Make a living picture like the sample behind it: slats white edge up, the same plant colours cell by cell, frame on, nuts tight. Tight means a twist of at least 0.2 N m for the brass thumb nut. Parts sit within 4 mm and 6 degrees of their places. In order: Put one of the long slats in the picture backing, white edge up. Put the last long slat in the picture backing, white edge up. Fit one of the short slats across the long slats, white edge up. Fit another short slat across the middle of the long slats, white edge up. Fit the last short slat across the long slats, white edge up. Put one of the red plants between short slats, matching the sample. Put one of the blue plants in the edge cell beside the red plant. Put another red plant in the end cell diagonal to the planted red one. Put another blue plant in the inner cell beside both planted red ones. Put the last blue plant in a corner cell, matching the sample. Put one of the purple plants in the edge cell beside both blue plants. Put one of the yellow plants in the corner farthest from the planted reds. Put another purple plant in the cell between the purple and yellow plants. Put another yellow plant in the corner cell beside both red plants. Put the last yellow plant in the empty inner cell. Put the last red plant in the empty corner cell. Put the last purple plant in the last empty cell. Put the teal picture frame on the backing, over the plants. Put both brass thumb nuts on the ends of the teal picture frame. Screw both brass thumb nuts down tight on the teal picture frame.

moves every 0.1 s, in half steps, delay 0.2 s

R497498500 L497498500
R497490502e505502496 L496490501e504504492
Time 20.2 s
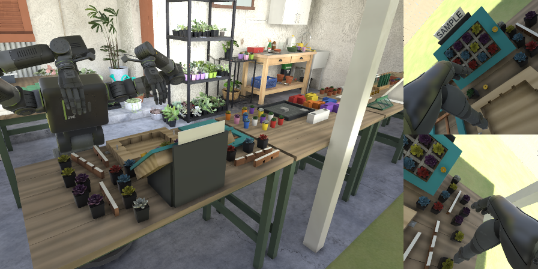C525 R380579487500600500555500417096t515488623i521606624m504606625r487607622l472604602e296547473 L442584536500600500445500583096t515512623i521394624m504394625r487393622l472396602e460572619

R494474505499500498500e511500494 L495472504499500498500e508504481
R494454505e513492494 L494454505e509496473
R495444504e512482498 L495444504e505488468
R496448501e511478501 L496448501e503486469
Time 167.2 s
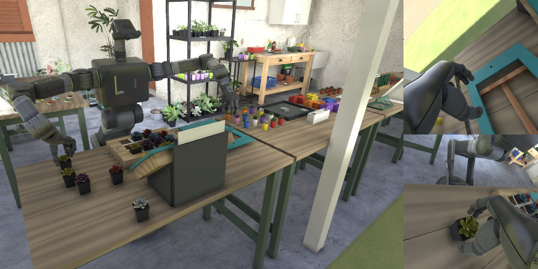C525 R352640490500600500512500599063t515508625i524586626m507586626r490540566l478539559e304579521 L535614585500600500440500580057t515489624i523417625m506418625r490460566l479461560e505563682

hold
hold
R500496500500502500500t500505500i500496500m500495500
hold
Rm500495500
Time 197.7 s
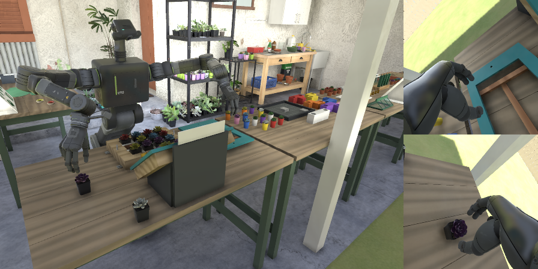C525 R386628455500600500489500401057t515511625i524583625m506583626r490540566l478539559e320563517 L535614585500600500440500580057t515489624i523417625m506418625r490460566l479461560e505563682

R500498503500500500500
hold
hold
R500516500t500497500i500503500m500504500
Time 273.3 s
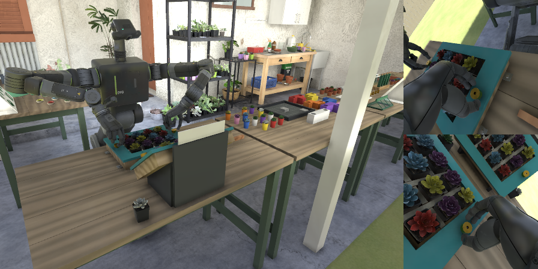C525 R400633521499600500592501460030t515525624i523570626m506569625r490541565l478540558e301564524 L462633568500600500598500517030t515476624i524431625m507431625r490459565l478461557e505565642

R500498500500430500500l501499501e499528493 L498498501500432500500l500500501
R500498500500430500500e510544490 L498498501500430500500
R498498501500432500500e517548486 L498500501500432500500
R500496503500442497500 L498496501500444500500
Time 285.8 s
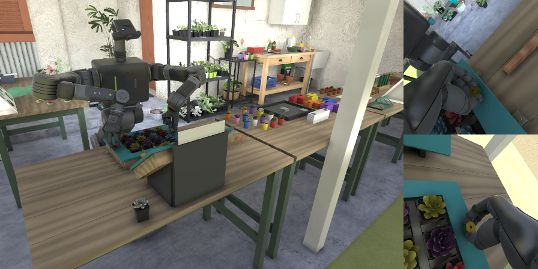C525 R401636521500600500483500401012t507533623i526556625m504563625r490542556l478542551e336567514 L461636567499600500538500408013t523468624i523437626m505443624r490457556l478459551e491571613

Rt512517495i497493497m500490496 Lt495485496i499511497m501504498
R496494501t499500500i500499500m500499500 L504494505t501500500i500501500m500501500
R496488501t499499500i500501500m500501500 L505488506t500501500i500499500m500499500
R496480501t500499500i500502500m500501500 L505480506t499501500i499498500m500498500
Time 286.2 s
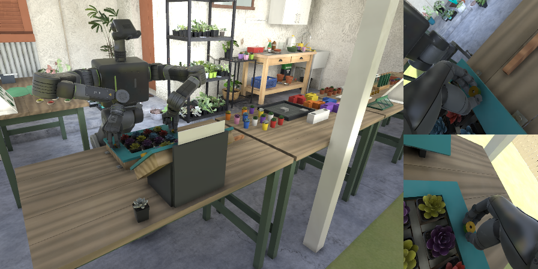C525 R401636521500600500483500401012t507532623i526556625m505563625r490542556l478542551e336567515 L461636567499600500538500408013t523468624i523436626m505443624r490457556l478458551e491571613

R497478502500486500500t501499500i499502500m500502500 L505478506499484498500t499501499i499498499m500497499
R498486504500458500500t501498500i499501499m500503500 L502484503499456498500t500502500i500497500m500499499e515490522
R500494503500436500500t504493500i500510499m500507500r500500503l500499503 L501494502500434500500t497505500i500495500m500492500r500501504l500501502e522496531
R500498500500426500500t505494501i498510500m501505500r500499504 L501498502500426500500t495505501i501497500m501491501l501502505
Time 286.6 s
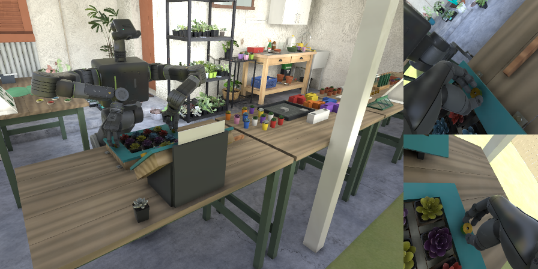C525 R400633521500600500489500401018t507530623i527560625m505565626r490542556l478542551e332565515 L462633568500600500544500410018t523471624i523434626m505440624r490457556l478458551e493570615

R500498500500426500500t506496501m501502500r500497504l501498506 L500500503498426501500t494503501r500502507l500501504
R500498503500426500500i498502501m501499500r500498505l500499503e417506518 L500498503498426501500t495501500e532500556
R500502503499440498500t503500500r500500504l500500503 L500504503498440501500m501499500r500499503l500500502
R500514503499468498500r500500504l500500502 L500514503500468500500t498500500r500500502
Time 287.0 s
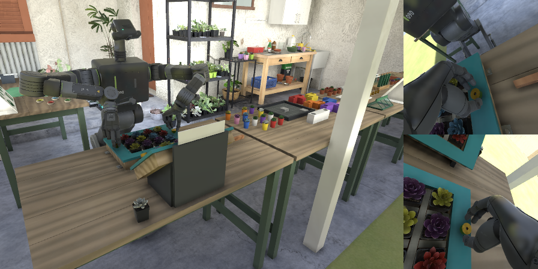C525 R400633520499600500538500408031t512524624i525569625m506570626r490540560l478540555e316566518 L462633568500600500582500443029t518476625i524430626m505432625r490459562l478460555e499570624

R500520503 L498520501r500500502
Rr500500502 Ll501500502
Rl501500501 Lr500500502
Rr500500501
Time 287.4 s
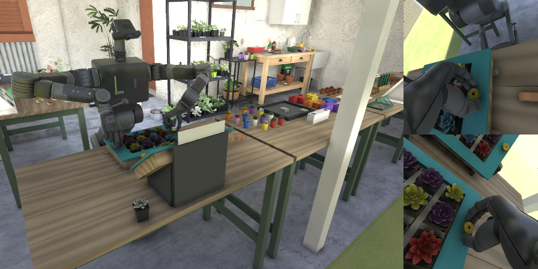C525 R400636521500600500557500418030t514524624i524569626m506569625r490540565l478540558e312568518 L462635568500600500592500462030t515476624i524430626m506431625r490459564l478460557e500571627

Ll500500501
Rl500499501 Lr500501500l500501501
R498498501
Rt501505500i499494500m500495500 Lt500494500i500506500m500504501
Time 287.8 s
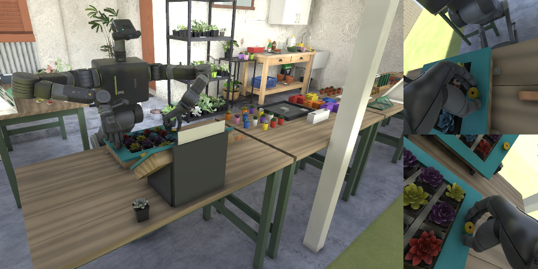C525 R400636521500600500556500417030t514524624i524569626m506569625r490540566l479540559e312568518 L462636568500600500592500461030t515476625i524430626m506431625r490459566l479460559e500571627

L500498503
Ri500494500m500495500 L501498504t500494500i500506500m500505500
Rt500499500i500494500m500495500 Lt500500499i500507499m500506499
Ri500494500m500495500 Li500506499m500506499
Rt500501499i500498499m500499499 Lt500498500i500501500m500501500
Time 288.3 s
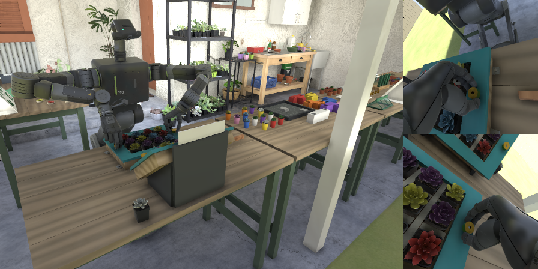C525 R400636520500600500556500417022t515527624i524564626m506564626r490540566l479539559e312568519 L462636568500600500592500461022t515472625i524436626m506435626r490460566l478461559e500571627

Rt501514497i499493497m500494497r500500499l500500499 Lt502484496i499505498m500504498r500499499l501500499
R498498504501500502500t503526492i498487495m500489495r500500497l501500497 L501498502t503471491i498511496m499509495r500500497l501500497
Rt504533487i497483493m499484492 Lt504464485i497517494m499515493
Rt503531487r500500497l501501497 Lt504466486i497517494m499515493r500500497l501500497
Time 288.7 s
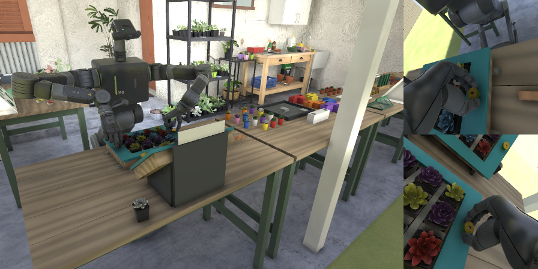C525 R400636520500600500556500417018t515528624i524561625m506562625r490540566l478539559e312568519 L462636568500600500592500461018t515471624i524438625m506438625r490460566l479461559e500571627

R498496501500512500500t502531487i496482493m499483492r500500497l501500498 L497498502498514501500i497518493m500515493r500500497l501499497
R498496501500534500500l500500498 L497498502498536501500r500500497
R498496501500552500500r500500497l500500498e557492485 L498498501500552500500r500500497l500500498e476498458
R498498501500560500500 L500498503502560499500t504466485r500499497l500500498
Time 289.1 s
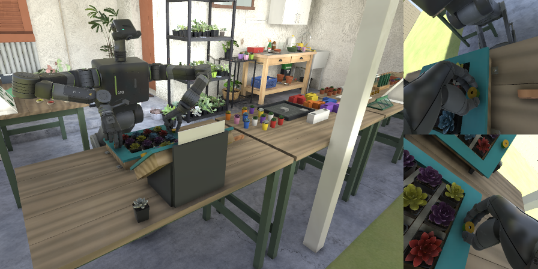C525 R400636521500600500552501415016t515530624i524560625m505562625r490540562l479539555e313568518 L462636568500600499590500456016t514470624i525439626m506439625r490460562l479461555e500572627

R496498501500562500500t506531487r500501497l500501498 L501498504500560500500
R498496501498562501500 L499498506500560500500e476498463
R496496501498562501500t510531488r500501498l500501498 L499498506499560498500t498468486m500512494r500499498l500499499
R496496501500564503500t513531488r500501498e562500494 L502496506500562497500
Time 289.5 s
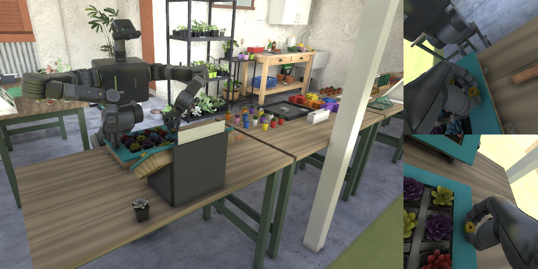C525 R401636521501600501510500400014t508531623i524558625m504562625r490540558l479540553e328568515 L462636567499600500562500421014t521469624i526439626m506441624r490459558l479460553e494572617

R494496502501564502500 L502496506502562499500t493469486i495519492m500510495l500499499
R494496502500564503500t517530487m501482491r499501499l500501499e555488502 L505496506502562499500t491469486r499499499l500499499e480492475
R493496503500550503500t519530487r499502499e544480503 L505496506499550498500t488470487i496521492m501508496e485490484
R493496503500528503500e527482504
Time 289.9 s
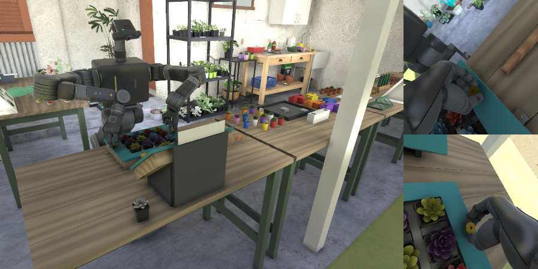C525 R401636520501600500473501404012t504532623i524556624m505563625r490541557l478541551e337568514 L461636567499600500529500404011t526467623i524437626m505444624r490459557l478459552e491571612

Rt522530487m498480490 Lt485471487i497522491r500499499
Lt483471486m501506496
Rt524531486
R491496505t516524492i497490496m501484493 L507496505502504499500t489476490i496516494m500505497
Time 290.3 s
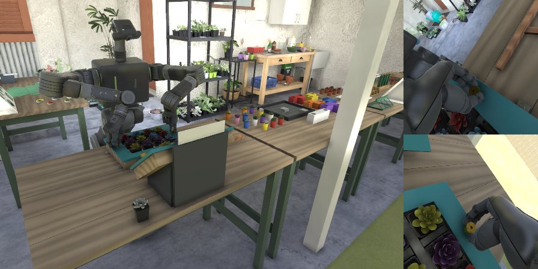C525 R401636520501600500458500409012t504533622i525555624m505563626r490543556l478542551e343565515 L461636567499600500514500401011t527467623i526437626m505444624r490458556l478459551e489570610

Rt507508499i499497499m501494498 Lt495492498i498505499m500502499
R493492503t499500500i499500500m501500500 L507494505t500501500i500499500m500499500
R493484503t499499500i499501500m501501500 L507482505499500498500t500502500
R493476503501496502500t500498500i499502500m501502500e494476505 L508472507499492498500t499502500i501499500m501497500
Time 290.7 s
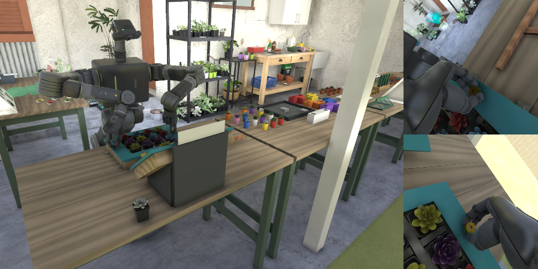C525 R401636520501600500458500409013t504532623i526556625m504564626r490543556l478542551e342565515 L461636567499600500513501401012t527467623i525436626m505444624r490457556l478459551e489570610

R495480504500466500500t500498499i499500499m500503500e471464505 L508474507499456498500t499502500i500498500m501497500
R501490504500432500500t502495500i500505499m500506500r500499501l500499501 L504484505500422500500t498505500i500495499m500494499r500501502l500501501
R502498503500412500500t506494501i500509500m501505500r500499502 L501482502500434500500t493507501i499494500m500490501e521496529
R500498500500406500500t508495502i499509501m501502500r500498506l501498505 L501466502500466500500t491506501i498496500m501491501r500502506l501502505e512482521
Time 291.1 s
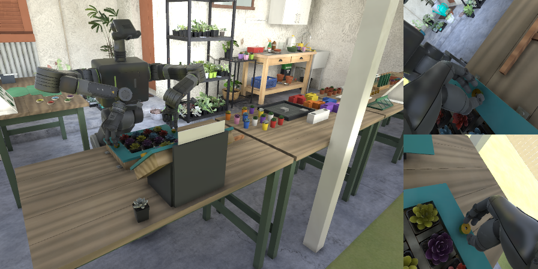C525 R400633521500600500479500402020t504529622i525560625m504567626r490543556l478542551e337560516 L462632568500600500539500408019t527471624i526433626m505439624r490458556l478459551e492569614

R497498500499406498500t507498502m501500500r500499504l501499503 L514452512500480500500t492504501r500501504l501501504e514474527
R497496502499406498500t505500501r500498504l501499506 L530444525500476500500t495502500
R500496503502408499500r500498503 L548448538498470501500t497501500r500500502l500499503
R502498503500412500500t502500500m501500500r500499503l500499504 L560454547498466501500i500501500r500500502
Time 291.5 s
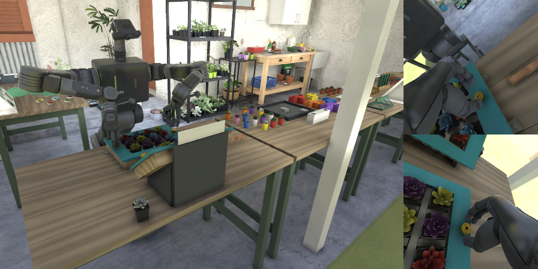C525 R400633520500600500535500406030t512524624i524569626m505570626r490541561l478540555e323561517 L464625569500600500556500417031t518477625i524429626m506431625r490459561l479461555e494566617

R501508502499442498500l500500502 L566458550500464500500m500499501r500500502l500500502e534484578
R500518503r500500502 L566456550500464500500t499500500r500500502l500500501e527480573
R498516501502496499500r500501502 L563458550500466500500m500499500r500500502e523482574
L561460548500468500500r500500502l500500501e519490569
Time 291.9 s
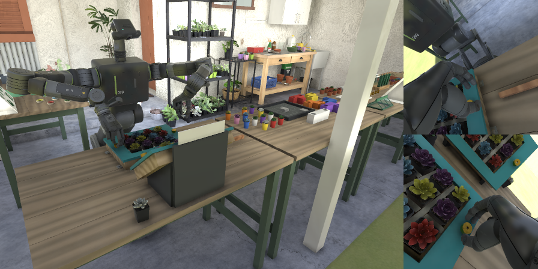C525 R400635521500600500576500435030t514524625i524569626m506570626r490539564l478539559e306566521 L477615579500600499576500435032t516477625i524430626m506430626r490459564l478460558e502561635

L551466541500472500500e514492553
L539472530500478500500
L521486517l501501501
L508494507502496499500
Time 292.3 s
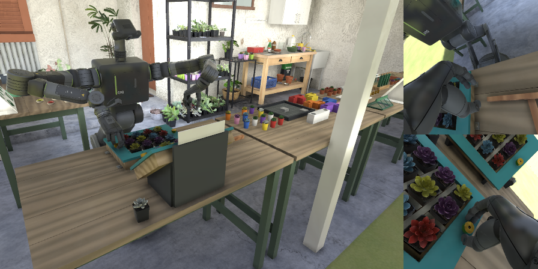C525 R400636521500600501576500435030t514524625i524569626m506570626r490540566l478539560e306566521 L488608587500600499588500452032t515477625i524430626m506429625r490459566l478460559e505560647

L498498501
hold
hold
hold
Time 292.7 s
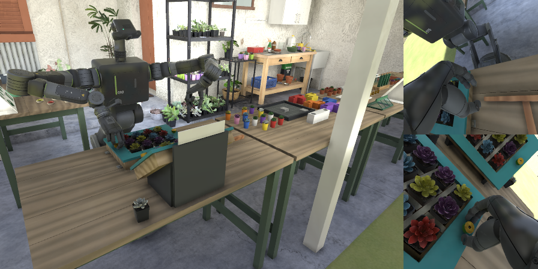C525 R400636520500600501576500435030t515524625i524569626m506570626r490540566l478539560e306566521 L489608588500600500588500453032t515477625i524430626m506429625r490459566l479461560e505560648

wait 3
Rt500506500i500494500m500494500
R500498500
R500498500497500500500t500506500i500494500m500494500
Rt500501500i500494500m500494500
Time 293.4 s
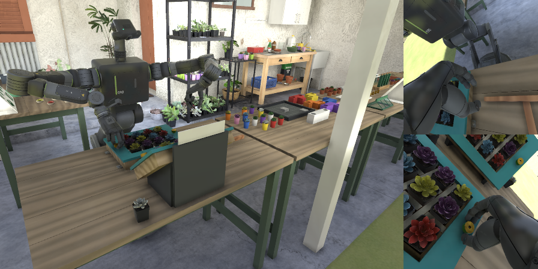C525 R400636521500600501576500435025t515527625i524566626m506567626r490540566l478539560e306566521 L489608588500600500588500453032t515477625i524430626m506429625r490459566l479461560e505560648

Ri500499499m500494499
Rt501509498i499496499m500496498
Rt502523492i498491496m499492495r500500497l501500498
Rt503528490i498488496m499490494
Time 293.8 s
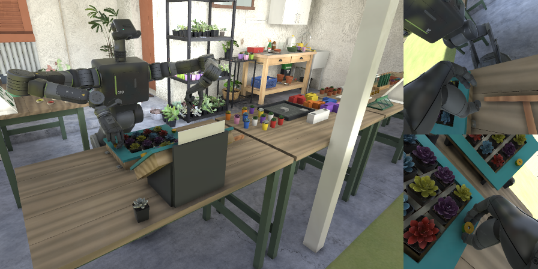C525 R400636520500600499576500435020t515527625i524562626m507562626r490540566l478539560e306566521 L489608588500600500588500453032t515477625i524430626m506429625r490459566l479461560e505560648

Rt503526491r500500497l501500497
R500498500500504500500i498488496m500489495r500500497
R500498500500524500500t503525491i498487496l501500498
R500498500500546500500t503526490m500488495r500500497l500500498
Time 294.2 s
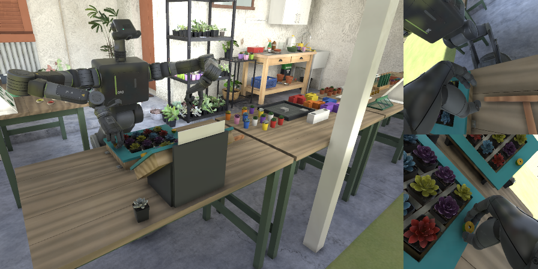C525 R400636520500600500575500434016t514530624i524562625m506562625r490540562l479539557e306566521 L489608588500600500588500453032t515477625i524430626m506429625r490459566l479461560e505560648

R501498502500558500500t504529488i497486495m499487494l500500498e553488480
R500498500500560500500t507533486i496485494m499485493r500501497l500500498
R498498501500560500500t510534485i496485494m499484493r500501497l500501498
R498496501500562500500l500501498
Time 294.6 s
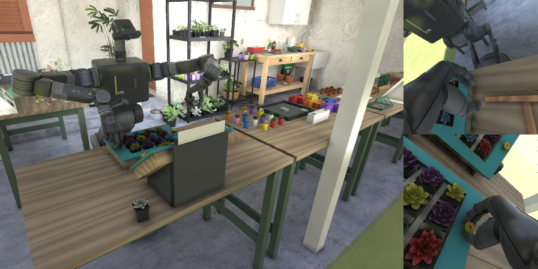C525 R400636521500600500553500415015t510531624i525560625m506562625r490540560l479540554e313566519 L489608588500600500588500453032t515477625i524430626m506429625r490459566l479461560e505560648

R498496501498560501500t514533485r500501498l500501498
R497498500498560501500t517533486m498483492e567494490
R496498501500560500500
R497496502501558502500t521532486m497481491r499501499l500501499
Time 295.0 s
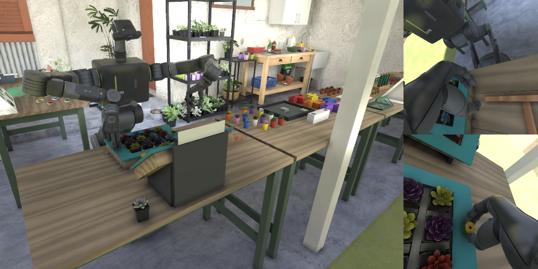C525 R400636520500600499514499401013t504532623i524559625m508563626r490541557l478541552e325565516 L489608588500600500588500453032t515477625i524430626m506429625r490459566l479461560e505560648

R500496503501538502500t523532485m497482491
R500496503500518500500t524531486i496484494r500502499
Rt514528488i496484494m499487494
Rt512530487i496481493m500488495r500501500
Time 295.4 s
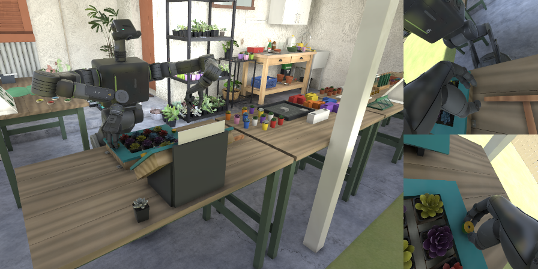C525 R399637520499600500481499402008t507536622i524561625m506557623r490542556l478542551e335565515 L489608587500600500588500453032t515477625i524430626m506429625r490459566l479461560e505560648

hold
Rt512523491i497483494m500494497r500500501l500500501
Rt511507498i498493497m500503500r500499502l500500503
Rt508490502i499504499m500514502r500498505l501498506
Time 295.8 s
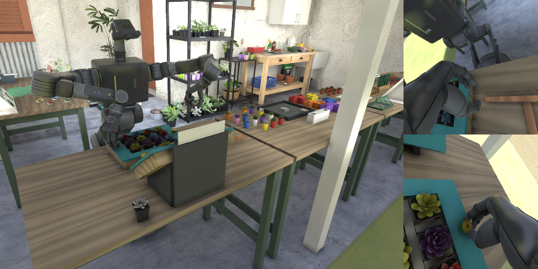C525 R398637520499600499480499402002t505540621i524562626m506553622r490543556l478542551e336565515 L489608587500600500588500453032t515477625i524430626m506429625r490459566l479461560e505560648

Rt507484503i499508499m500517503r500497508l501498507
Rt509482504i499508500m501517504r500498507
Rt512487502m500508501l501499503
Rt505496500i500502500m500502500r500500502l500500501
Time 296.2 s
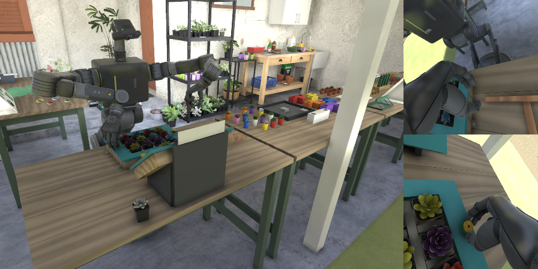C525 R400636520500600499481499402024t510528623i524567625m506567624r490540563l478540557e336565515 L489608588500600500588500453032t515477625i524430626m506429625r490459566l479461560e505560648

Rt501501500m500499500l500500501
R496488501r500500501
R498470501500498500500e495480504
R496450498500492500500t499501500e479468506
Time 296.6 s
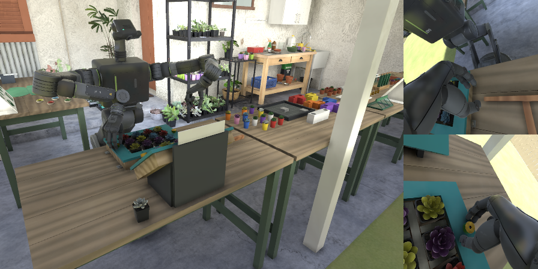C525 R400636521500600499481500402034t516522624i524571625m506571625r490540566l478539559e336565515 L489608588500600500588500453032t515477625i524430626m506429625r490459566l479461560e505560648

R489440493500482500500
R476442486500472500500
R465452479500466500500
R459462471500464500500
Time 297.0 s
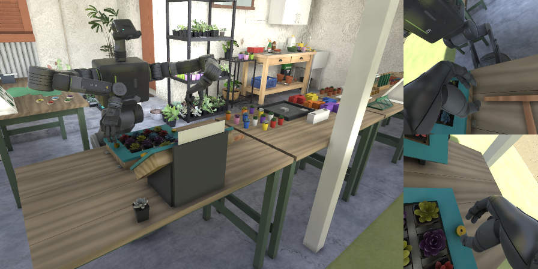C525 R399627519500600500489500401033t515523625i524571625m506571625r490540566l478539560e332560516 L489608588500600500588500453032t515477625i524430626m506429625r490459566l479461560e505560648

R457468468500462500500
R454468468500462500500
R453468466500462500500
R453468466500462500500
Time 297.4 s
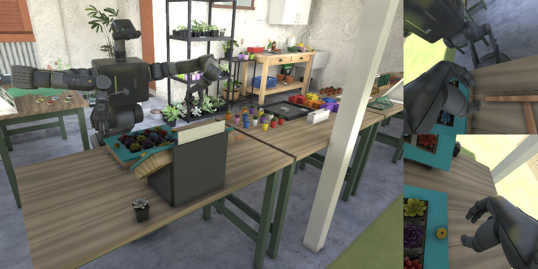C525 R390618513500600500518500402033t515523625i524571625m506571625r490540566l478539560e308561521 L489608588500600500588500453032t515477625i524430626m506429625r490459566l479461560e505560648

R453468466500462500500
R454468468500464500500
R454468468498464501500
R459472471498466501500
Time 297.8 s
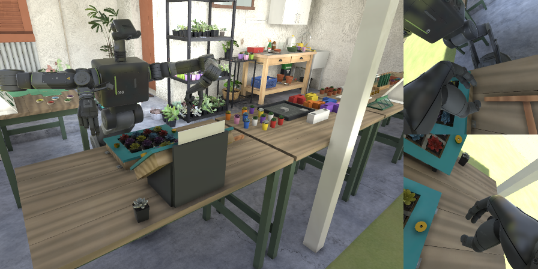C525 R380612506500600500543500410033t515523625i524571625m506571625r490540566l478539560e290567530 L489608588500600500588500453032t515477625i524430626m506429625r490459566l479461560e505560648

R467476478500472500500
R476484486500482500500
R488490494 L500498503
hold
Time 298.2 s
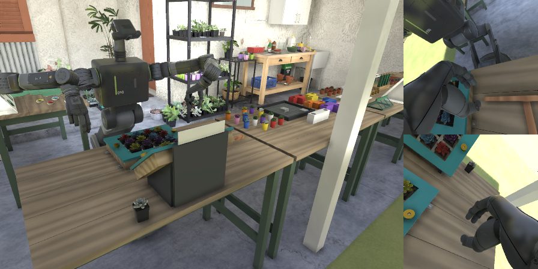C525 R374608501500600500559500419033t515523625i524571625m506571625r490540566l478539560e283571535 L489608588500600500588500453032t515477625i524430626m506429625r490459566l479461560e505560648

R502496503500498500500
hold
R500498503
hold
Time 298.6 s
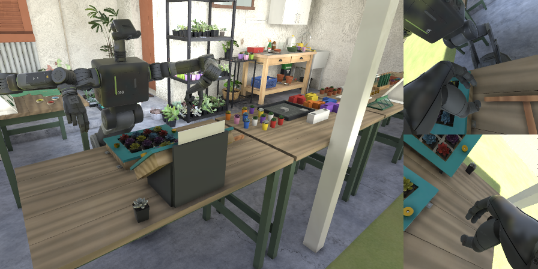C525 R373607500500600500561500421033t515523625i524571625m506571625r490540566l478539560e282572536 L489608588500600500588500453032t515477625i524430626m506429625r490459566l479461560e505560648

hold
hold
hold
hold
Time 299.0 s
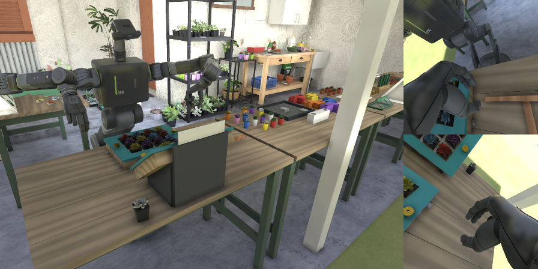C525 R373608500500600500561500421033t515523625i524571625m506571625r490540566l478539560e282572536 L489608588500600500588500453032t515477625i524430626m506429625r490459566l479461560e505560648

hold
hold
hold
hold
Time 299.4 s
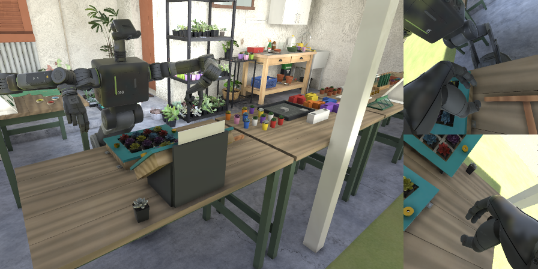C525 R373608500500600500561500421033t515523625i524571625m506571625r490540566l478539560e282572536 L489608588500600500588500453032t515477625i524430626m506429625r490459566l479461560e505560648

done
